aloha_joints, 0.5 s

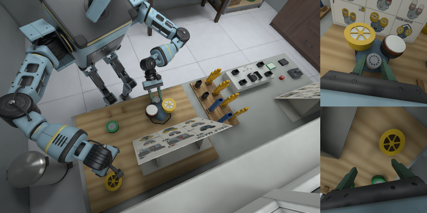R joints 133 47 -112 70 -78 80 2, 617 -393 96, 0 0 -100, 32 -95 0, 99. L joints 101 29 -87 122 23 -75 73, 525 10 78, 69 -32 -65, -42 -91 1, 42. Torso joints 325. Base. Camera 780 -317 839, -24 36 -90, 72 69 8
[1.764, 0.501, -1.525, 2.121, 0.406, -1.301, 1.267, 0.38, 2.326, 0.814, -1.947, 1.226, -1.366, 1.396, 0.041, 0.90, 0.325, 0.000, 0.000, 0.000]

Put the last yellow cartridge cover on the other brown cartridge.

[1.764, 0.502, -1.524, 2.121, 0.406, -1.299, 1.267, 0.29, 2.202, 0.608, -1.866, 0.659, -1.338, 1.457, -0.910, 0.90, 0.325, 0.000, 0.000, 0.000]
